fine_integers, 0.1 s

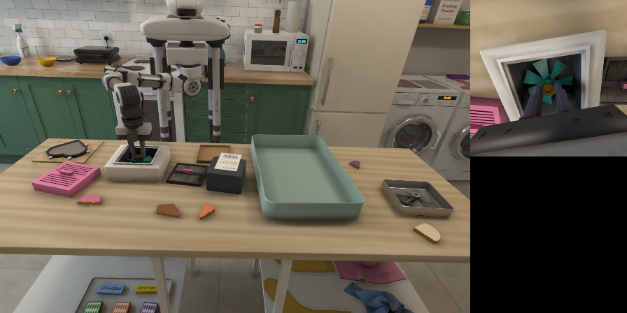R 746 -198 61, -1 0 -100, 8 100 0, 24. Base. Camera 1665 -6 567, -85 16 -50, 16 99 3
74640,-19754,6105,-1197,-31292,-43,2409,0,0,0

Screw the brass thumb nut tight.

74765,-19787,6105,-8889,-30119,161,8,2,-1,0
